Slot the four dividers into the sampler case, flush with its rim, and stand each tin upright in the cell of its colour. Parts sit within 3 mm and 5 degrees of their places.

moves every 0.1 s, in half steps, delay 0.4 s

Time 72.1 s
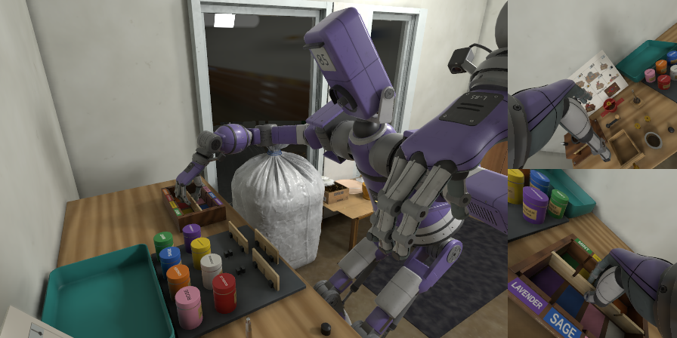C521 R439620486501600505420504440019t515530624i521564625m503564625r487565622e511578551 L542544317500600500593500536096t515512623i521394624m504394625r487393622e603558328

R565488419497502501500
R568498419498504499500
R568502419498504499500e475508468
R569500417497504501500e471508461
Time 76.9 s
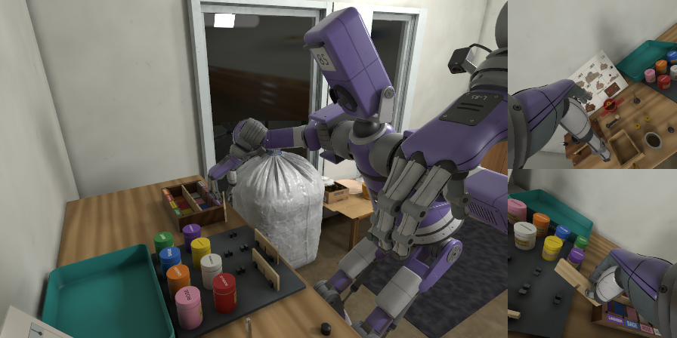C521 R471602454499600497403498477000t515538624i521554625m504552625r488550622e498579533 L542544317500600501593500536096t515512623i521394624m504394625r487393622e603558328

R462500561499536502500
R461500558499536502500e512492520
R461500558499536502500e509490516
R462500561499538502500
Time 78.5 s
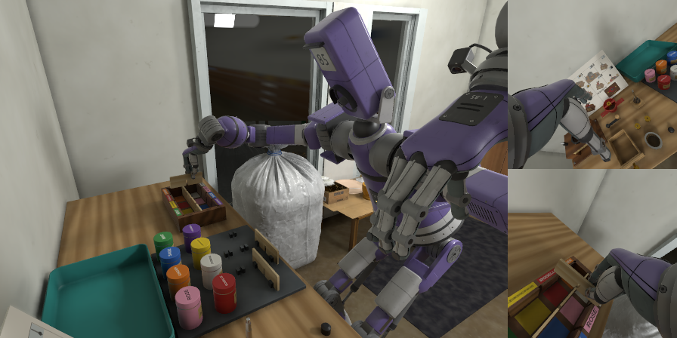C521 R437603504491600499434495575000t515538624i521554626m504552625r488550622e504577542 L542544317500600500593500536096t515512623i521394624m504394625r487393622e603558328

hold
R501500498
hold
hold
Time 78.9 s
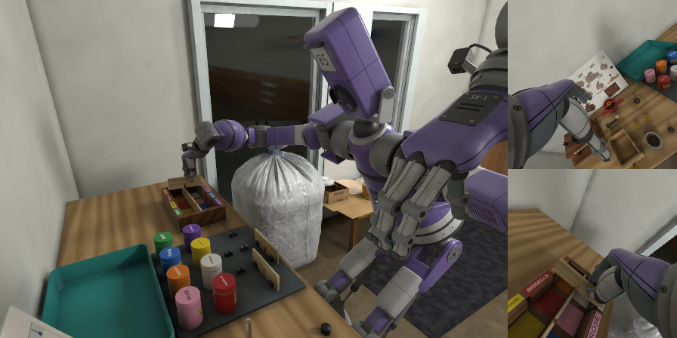C521 R435607508490600500440494580000t515538624i521554626m504552625r488550622e504578542 L542544317500600500593500536096t515512623i521394624m504394625r487393622e603558328

R501500498500502500500
R502502497501504498500
R502504497
R501504498
R502506501
R502506501
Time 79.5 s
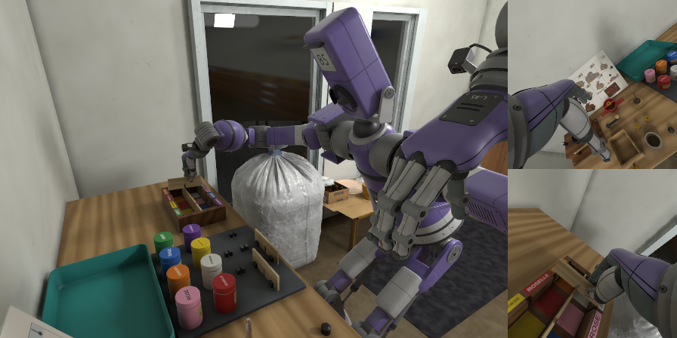C521 R435607507490600500441494580000t515538624i521554626m504552625r488550622e503578542 L542544317500600500593500536096t515512623i521394624m504394625r487393622e603558328

R502506501
R502506501
R503506502
R503504502
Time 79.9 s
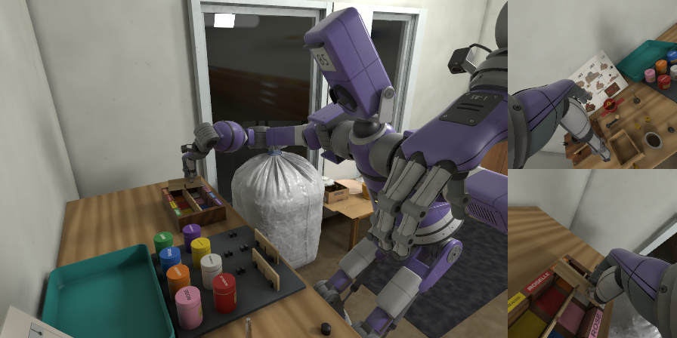C521 R435609507491600501441494581000t515538624i521554626m504552625r488550622e503579542 L542544317500600500593500536096t515512623i521394624m504394625r487393622e603558328

hold
R500502500
hold
Rt499512496i499491496r500497498
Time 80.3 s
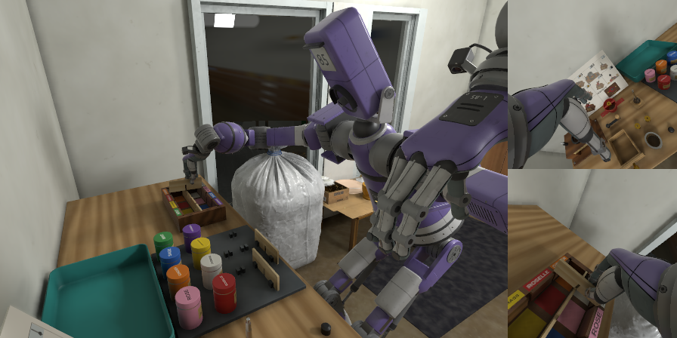C521 R436610507491600501441494581000t515538624i521554626m504552625r488550622e504579542 L542544317500600500593500536096t515512623i521394624m504394625r487393622e603558328

hold
hold
hold
R498502499502502497500
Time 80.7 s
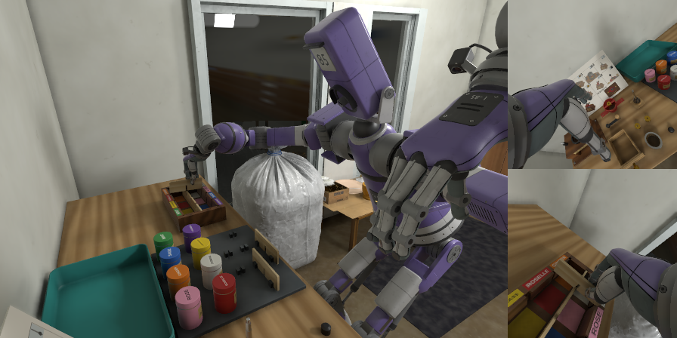C521 R436610507491600501441494581000t515537624i521553626m504552625r487549621e504579542 L542544317500600500593500536096t515512623i521394624m504394625r487393622e603558328

R497506498504502493500
R497508498505500491500
R496508500504500493500
R497508498503500495500
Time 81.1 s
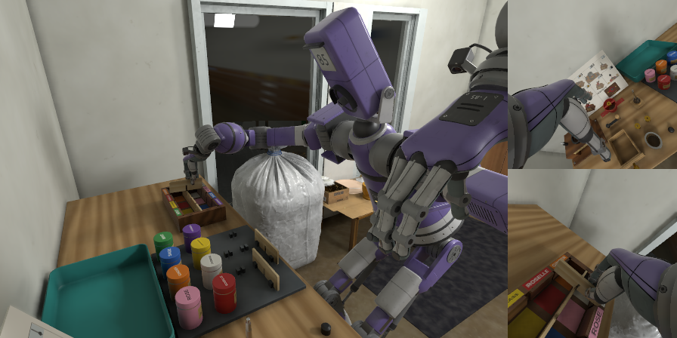C521 R436610507491600501442494581000t515537624i521553625m504552625r487549621e504579542 L542544317500600500593500536096t515512623i521394624m504394625r487393622e603558328

R498510499
R500510500
R502510501
R500510500
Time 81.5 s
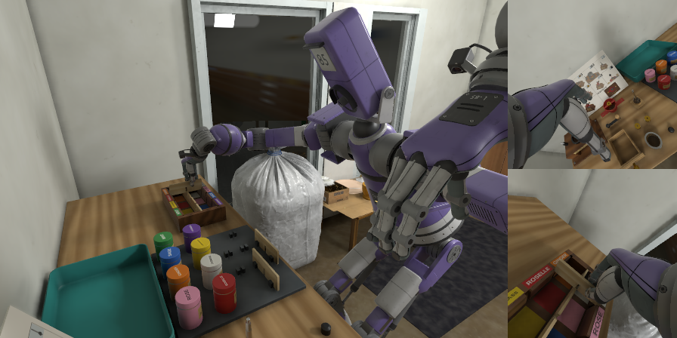C521 R435612507497600504442495581000t515537624i521553625m504552625r487549621e502580539 L542544317500600500593500536096t515512623i521394624m504394625r487393622e603558328

R500510500
R500512500
R500512500
R500510500
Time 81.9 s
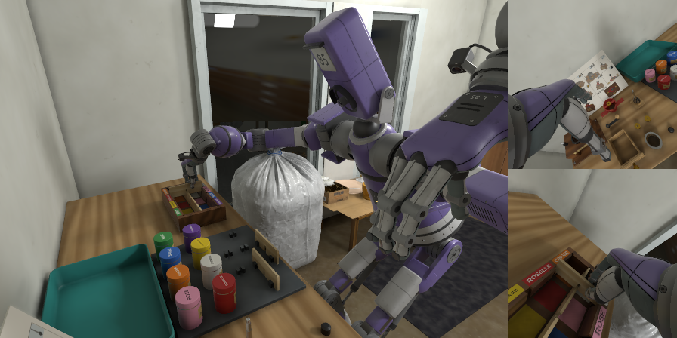C521 R435614507498600504442495581000t515537624i521553625m504552625r487549621e502581539 L542544317500600500593500536096t515512623i521394624m504394625r487393622e603558328

R500510500
R500510500
R500510500
R500510500
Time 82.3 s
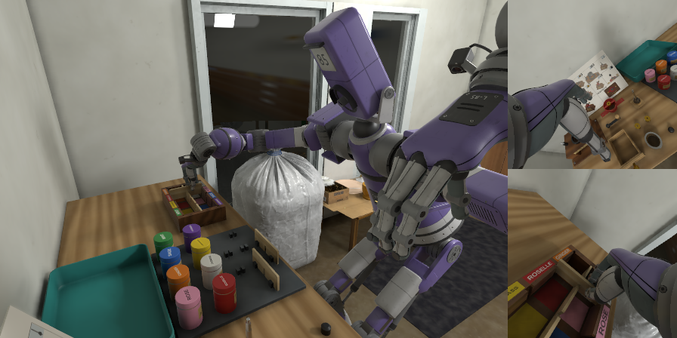C521 R435617507498600504442495581000t515537624i521553625m504552625r487549621e502582539 L542544317500600500593500536096t515512623i521394624m504394625r487393622e603558328

R500512500
R500510500
R500510500
R500508500
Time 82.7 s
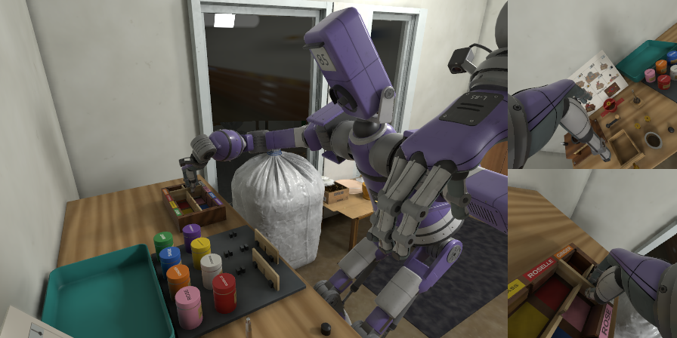C521 R435619507498600504442495581000t515537624i521553625m504552625r487549621e503582539 L542544317500600500593500536096t515512623i521394624m504394625r487393622e603558328

hold
hold
Rt499507498i499495498m500499499r501499500
Rt500499500i500499500m500499500r500499500
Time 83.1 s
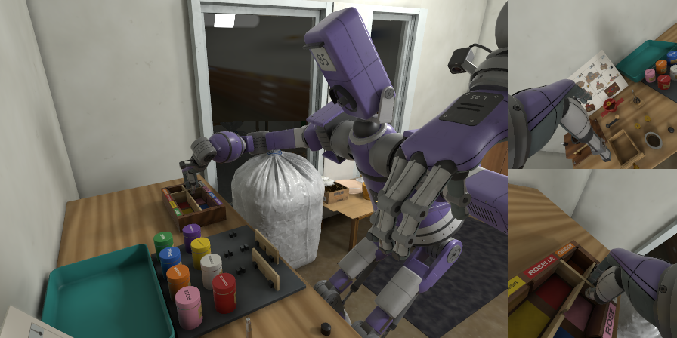C521 R435621507498600504442495581000t515537624i521553625m504552625r487549621e503583539 L542544317500600500593500536096t515512623i521394624m504394625r487393622e603558328

Ri500501500m500501500r500501500
Rt500498500i500502500m500502500r500502500
Rt500498500i500502500m500503500r500503500
Rt500498500i500503500m500503500r500503500
Rt500497500i500504500m500504500r500504500
R500498500t500499500i500504500m500506500r500509500
Ri500503500
hold
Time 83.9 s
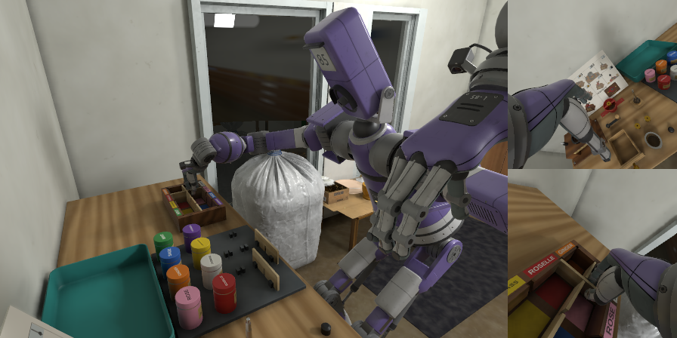C521 R435621507498600504442495581006t515534624i521556626m504554625r487552621e503583539 L542544317500600500593500536096t515512623i521394624m504394625r487393622e603558328

R500494500t500496500i500505500m500506500r500507500
R500482500t500494500i500506500m500506500
R501458498e496478503
R502432497500498500500
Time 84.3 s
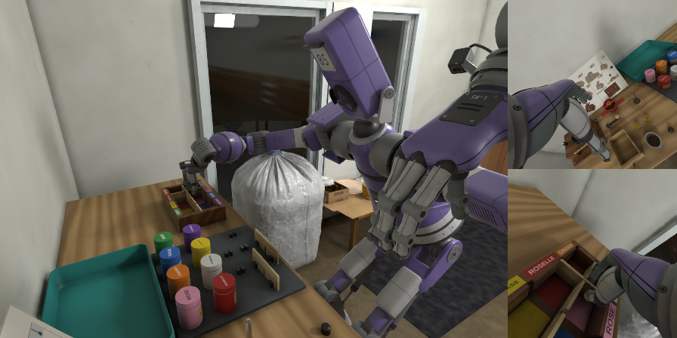C521 R435621507498600504442495581012t515533624i521560625m504560625r487559621e503583539 L542544317500600500593500536096t515512623i521394624m504394625r487393622e603558328

R515428481500490500500
R537448454498476499500
R551470437498466499500
R554490432500464500500e502490505
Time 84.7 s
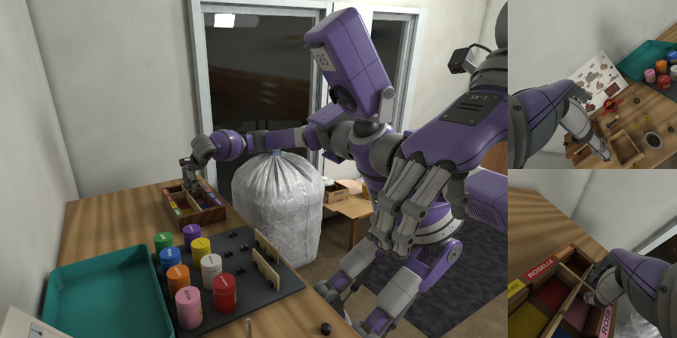C521 R435615507497600504441495581023t515528624i521566625m504566625r487566621e502579539 L542544317500600500593500536096t515512623i521394624m504394625r487393622e603558328

R556500428499462497500e499486502
R557500431499462497500e499486502
R557500431499462497500e497486498
R556500428498462499500e491492491
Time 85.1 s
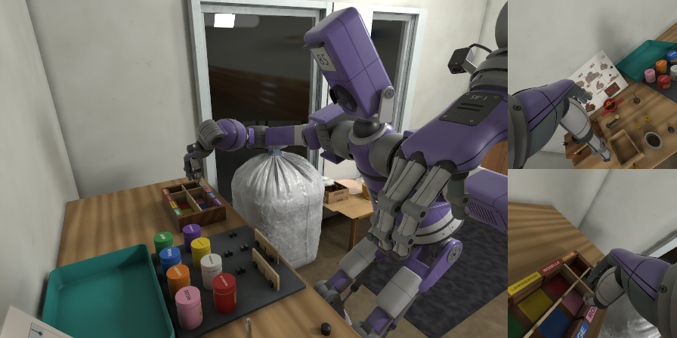C521 R442605499497600503430495571024t515527624i521566625m504567625r487566621e502578540 L542544317500600500593500536096t515512623i521394624m504394625r487393622e603558328

R557502426499462497500e488490484
R556500428497464496500e486486483
R556500428497462496500e485490478
R558502429499462497500e482498474
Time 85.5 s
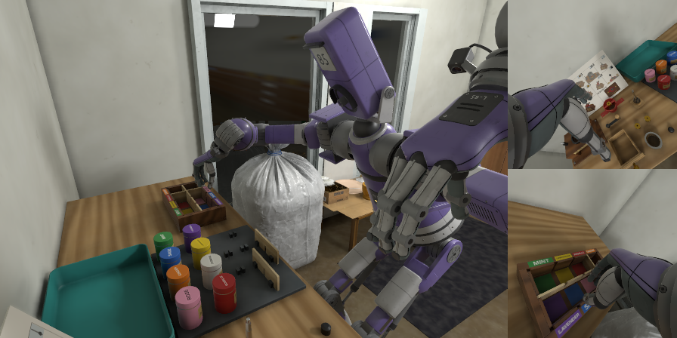C521 R454605483497600502412496548024t515527624i521566625m504567625r487566621e502575540 L542544317500600500593500536096t515512623i521394624m504394625r487393622e603558328

R555500430499462497500e482488467
R556500428499462497500e480486466
R555500430498464499500e480494457
R558500429498462499500e481502453
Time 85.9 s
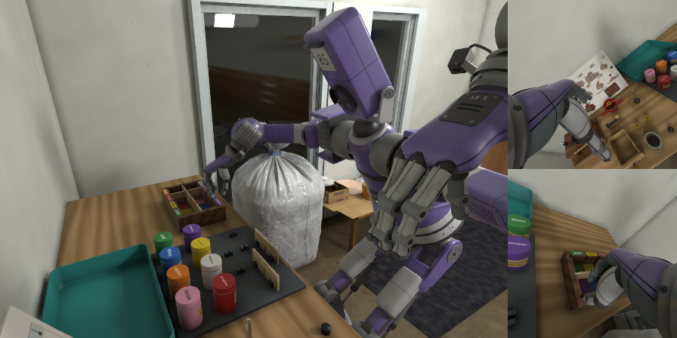C521 R469605466498600501402498518024t515527624i521566625m504567625r487566621e498573534 L542544317500600500593500536096t515512623i521394624m504394625r487393622e603558328

R556500428499462497500e480502450
R555500430501464498500
R556500428501462498500
R556500428499462497500
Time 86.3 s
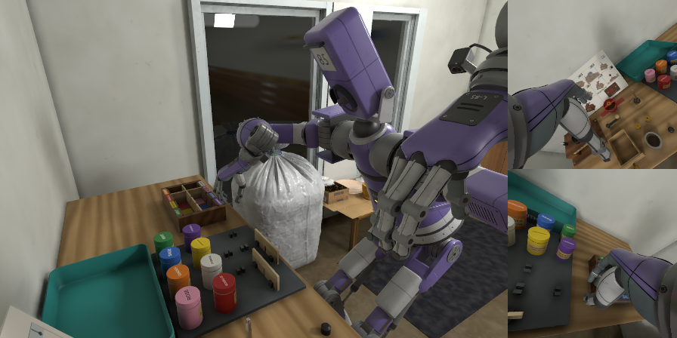C521 R481605450498600500401498489024t515527624i521566625m504567625r487566621e493571525 L542544317500600500593500536096t515512623i521394624m504394625r487393622e603558328

R551510437499466497500
R541530450498472499500
R525542468500482500500e498520478
R509538487
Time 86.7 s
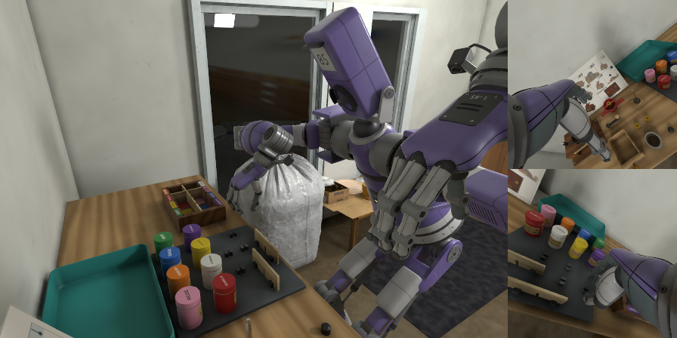C521 R492605437499600500406499465024t515527624i521566625m504567625r487566621e490572515 L542544317500600500593500536096t515512623i521394624m504394625r487393622e603558328

R502524497
R500510500
hold
R499500502
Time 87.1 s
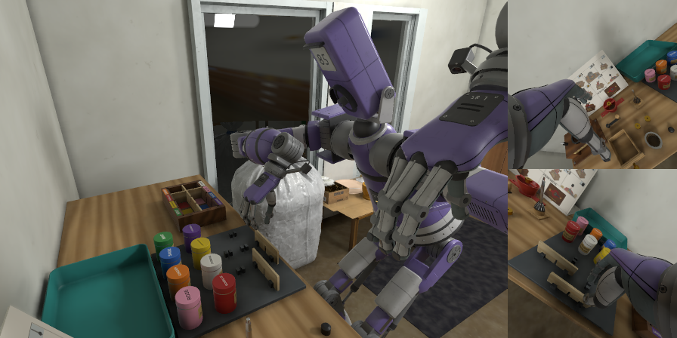C521 R501611425500600501416500446024t515527624i521566625m504567625r487566621e489576505 L542544317500600500593500536096t515512623i521394624m504394625r487393622e603558328

hold
R499504502
R501510503498500499500
R501522503
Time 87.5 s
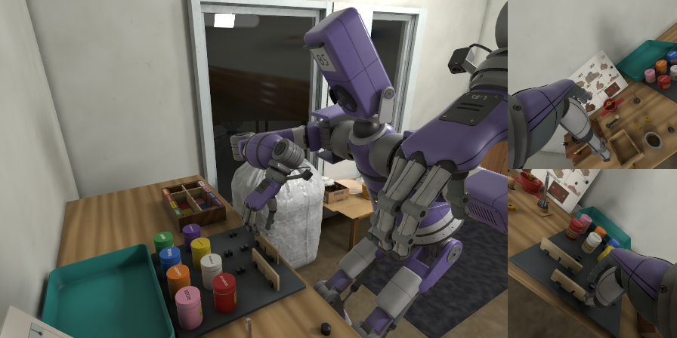C521 R501614425500600500416500446024t515527624i521566625m504567625r487566621e489577506 L542544317500600500593500536096t515512623i521394624m504394625r487393622e603558328

R499532502
R499534502t500505500i500495500m500496500r500496500
R500526500
R500516500i500495500m500495500r500496500
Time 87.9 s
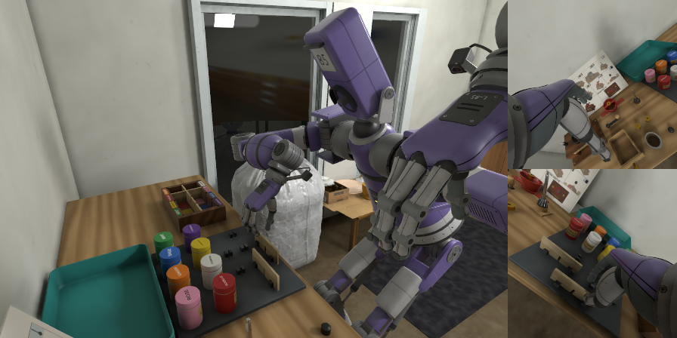C521 R501615425500600500416500446024t515527624i521566625m504567625r487566621e489578507 L542544317500600500593500536096t515512623i521394624m504394625r487393622e603558328

R500506500t500504500i500494500m500495500r500496500
Ri500495500m500495500r500496500
Rt500503500i500494500m500495500r500496500
Rt500503500i500494500m500495500r500496500
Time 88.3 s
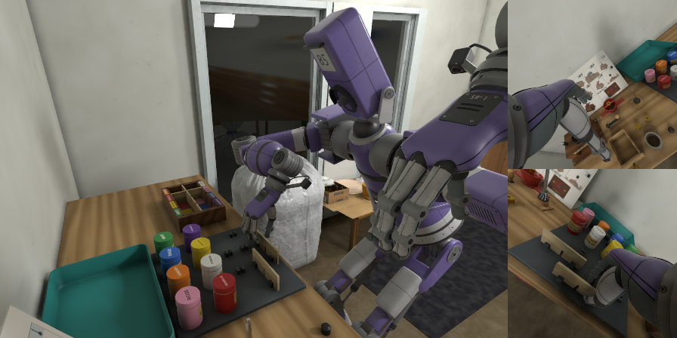C521 R501622426501600500416500446016t515531624i521562626m504563625r487563621e490582508 L542544317500600500593500536096t515512623i521394624m504394625r487393622e603558328

Rt500504500i500494500m500495500r500496500
Rt500504500m500495500r500495500
Rt500501500m501500500r500494500
Rt500506498i499494497m501500499r500493500
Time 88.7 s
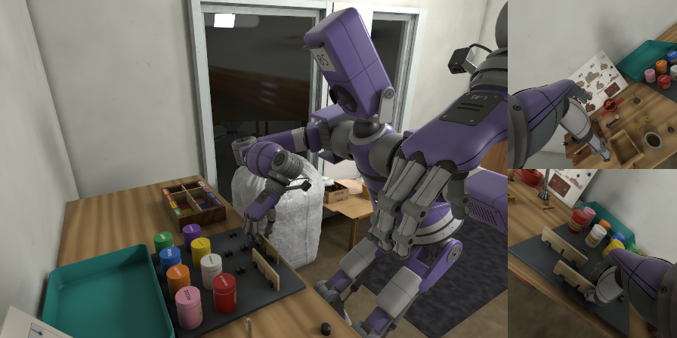C521 R501622426500600500416500446008t515534624i521557626m504558625r487559621e490582508 L542544317500600500593500536096t515512623i521394624m504394625r487393622e603558328

Rt501511496i499491496m500499498
Rt501514495i499490496m500497499
R500494500m500498499r501497499
R500480500t501514495m500498499
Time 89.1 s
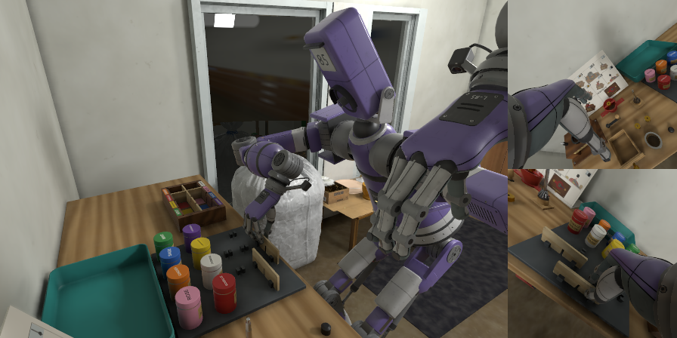C521 R501622426500600500416500446003t515536625i522553626m504554625r487552621e490582508 L542544317500600500593500536096t515512623i521394624m504394625r487393622e603558328

R500458500e494472494
R500434500e491454491
R491424513500508500500
R474430531500520500500
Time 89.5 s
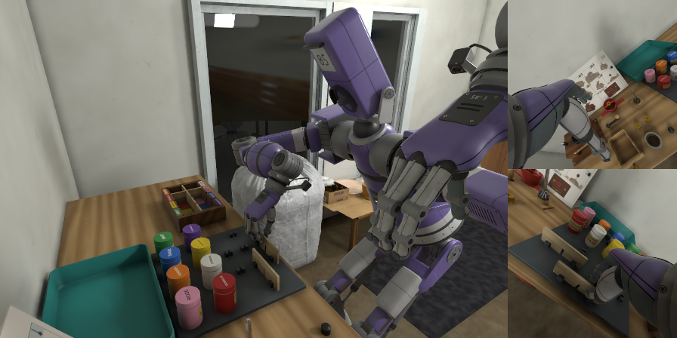C521 R501621426500600500416500446001t515537624i521553626m504552624r487550622e490582508 L542544317500600500593500536096t515512623i521394624m504394625r487393622e603558328

R460450547497528501500
R454476554497534501500e509468550
R450494557499536502500e511470550
R449498559499538502500e513482551
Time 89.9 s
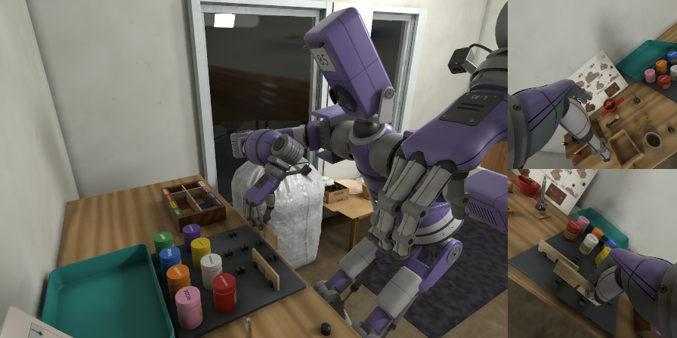C521 R500607428500600499413500450000t515537624i522553626m504552624r487549622e489572509 L542544317500600501593500536096t515512623i521394624m504394625r487393622e603558328

R448500560497538501500
R449500559497536501500
R448502560499538502500
R451500560499538502500
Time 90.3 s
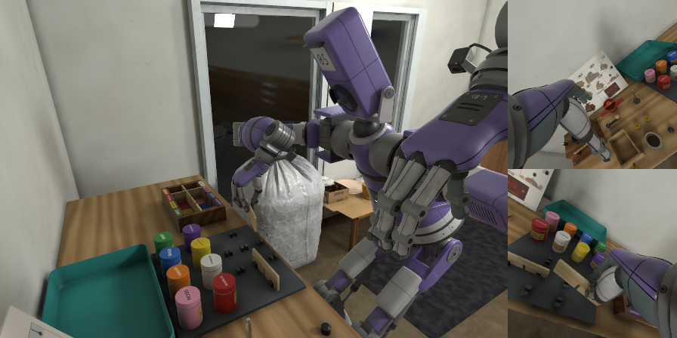C521 R491602438499600498405499470000t515537624i522553626m504552624r487549622e490568517 L542544317500600500593500536096t515512623i521394624m504394625r487393622e603558328

R451500560499538502500
R450500557499536502500
R449500559499536502500e514494524
R449500559499538502500
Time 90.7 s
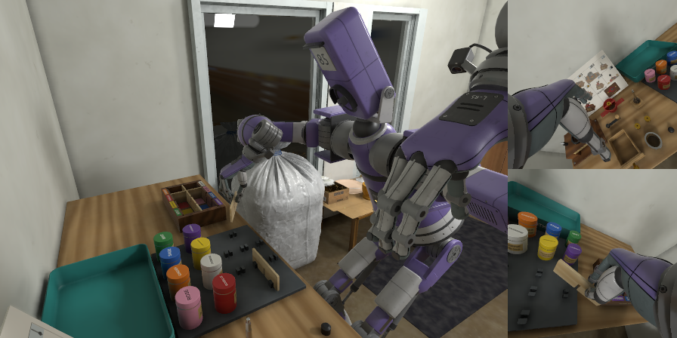C521 R479602451498600496400498498000t515537624i522553626m504552624r487549622e494567527 L542544317500600500593500536096t515512623i521394624m504394625r487393622e603558328

R452500558500536504500
R452500558500536504500
R449500559499538502500
R449500559499538502500
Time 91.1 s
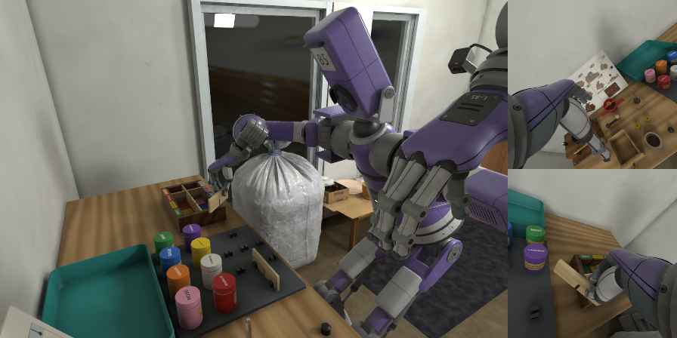C521 R468602464496600496404497526000t515537624i522553626m504552624r487549622e497568534 L542544317500600501593500536096t515512623i521394624m504394625r487393622e603558328

R451500560501536503500
R448500560501538503500e503494506
R452504553501534503500
R459512546500530504500
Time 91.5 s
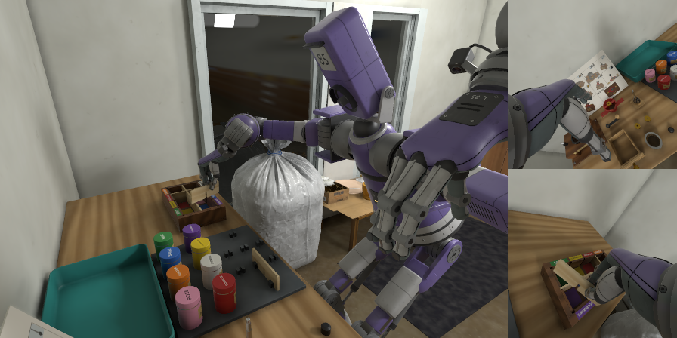C521 R457602477493600496415496552000t515537624i522553626m504552624r487549622e499568537 L542544317500600500593500536096t515512623i521394624m504394625r487393622e603558328

R472522535501522503500t500513496r501496498
R487526516
R497522501
R501512498
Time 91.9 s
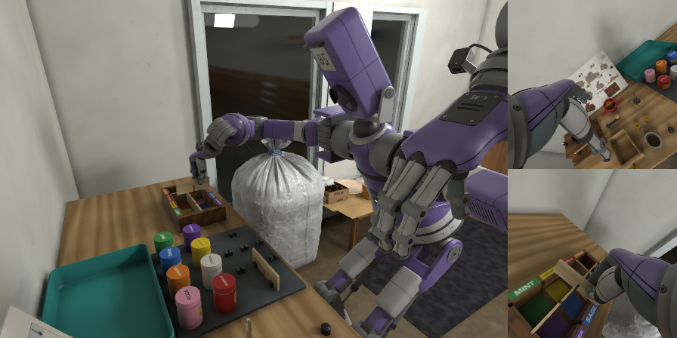C521 R446602489491600498432495574000t515537624i522553626m504552624r487549622e500567538 L542544317500600500593500536096t515512623i521394624m504394625r487393622e603558328

hold
hold
R500500500500502500500
R500504500497504501500
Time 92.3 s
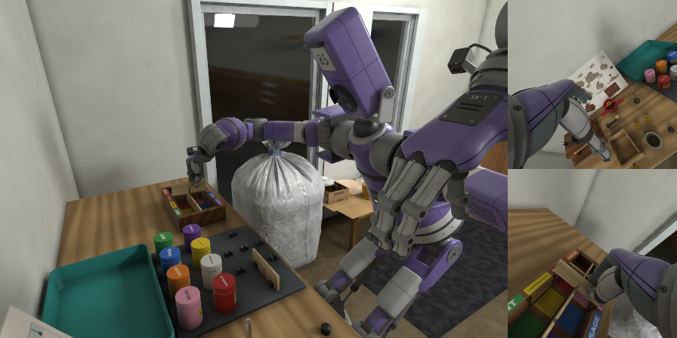C521 R442607494490600500440494580001t515537624i522553626m504552624r487549622e500570538 L542544317500600500593500536096t515512623i521394624m504394625r487393622e603558328

R502508501494504499500
R501508503
R502506501
R502506501
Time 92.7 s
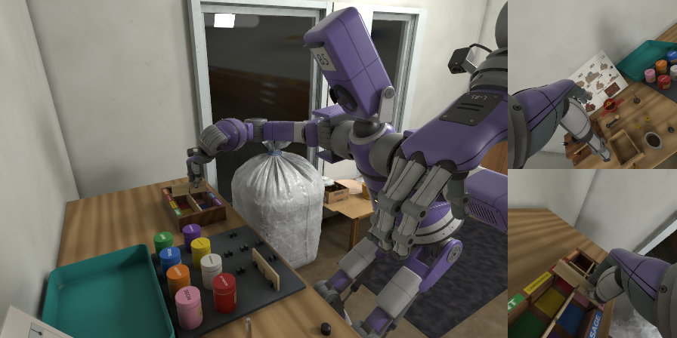C521 R442608494490599499441495581001t515537624i522553626m504552624r487549622e500570538 L542544317500600500593500536096t515512623i521394624m504394625r487393622e603558328

R503506502
R503506502
hold
R500502500
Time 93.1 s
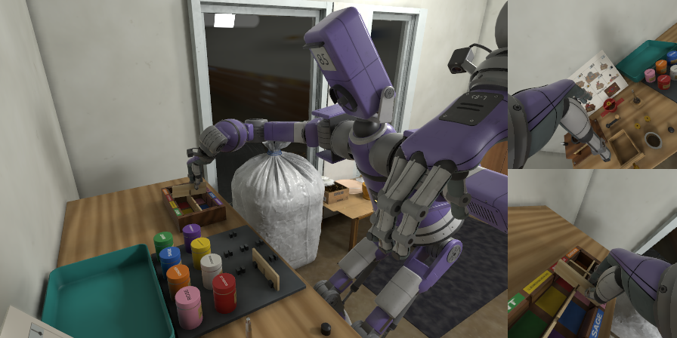C521 R442609494491600497442497581001t515537624i522553626m504552624r487549622e500571539 L542544317500600500593500536096t515512623i521394624m504394625r487393622e603558328

hold
hold
hold
hold
